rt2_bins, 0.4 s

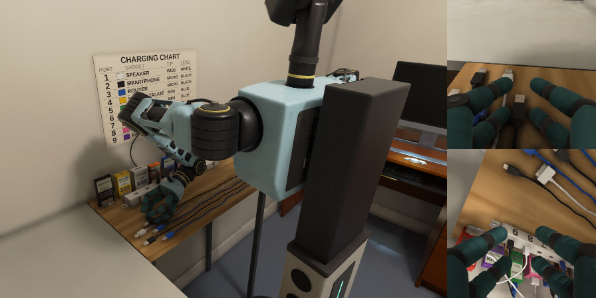R 404 -176 136, 30 28 -91, -69 72 0, 27, tips 19 -22 131, 19 22 131, -19 18 131, -19 -18 131. L 332 264 28, -23 89 -40, 97 25 -1, 17, tips 18 16 131, 19 -17 131, -19 -20 132, -19 17 131. Base. Camera -322 557 579, 68 -60 -42, -65 -76 5

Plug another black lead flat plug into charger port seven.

0 128 128 128 128 128 128 192 128 128 128 128 128 128 128 128 128 128 128 128 125 128 127 128 128 128 217 128 128 128 128 128 128 128 133 126 128 128 128 128 128 128
